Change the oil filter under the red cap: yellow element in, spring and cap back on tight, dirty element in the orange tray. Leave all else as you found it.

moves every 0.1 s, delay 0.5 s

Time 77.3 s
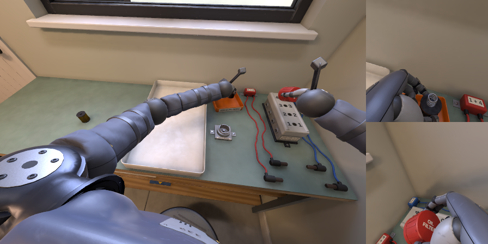C551 R610589356497561579600500504050t515513624i524578625m507579626r490543556l478542551e625564248 L569622406568568527538500407022t515479624i515430625m506455562r490457556l478459551e475587331 E526551

L500508499t501483496
L500506500
hold
hold
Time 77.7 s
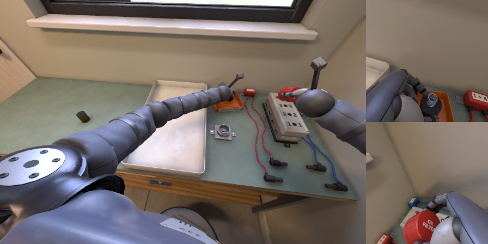C551 R610589356497561579600500504050t515513624i524578625m507579626r490543556l478542551e625564248 L569629406568568527538500407022t515479624i515430625m506455562r490457556l478459551e476589330 E526551

L499501500t500487498i502513497
Lt500496499i501504499
Lt500501500i500499500
Lt500502500i499498500
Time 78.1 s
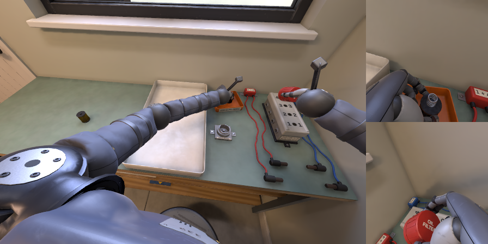C551 R610589356497561579600500504050t515513624i524578625m507579626r490543556l478542551e625564248 L569632406568568527538500407022t515479624i515430625m506455562r490457556l478459551e478590329 E526551

Lt500503500i499497500
Lt500504500i500496500
Lt500511500i500488500m500501505r500502504l500500503
Lt500508500m500502507r500501503l500501503
Li500492500m500501508r500502507l501502506
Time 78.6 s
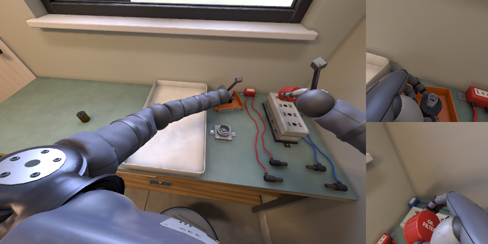C551 R610588357497561579600500504050t515513624i524578625m507579626r490543556l478542551e625564248 L569632406568568527538500407024t515481624i515429625m506455562r490457556l478459551e478590329 E526551

Lm500500506r500501504l500501504
L500498500m500500505r500500504l500500503e498496503
L497490499r500500502l500500502
L494479498r500500502
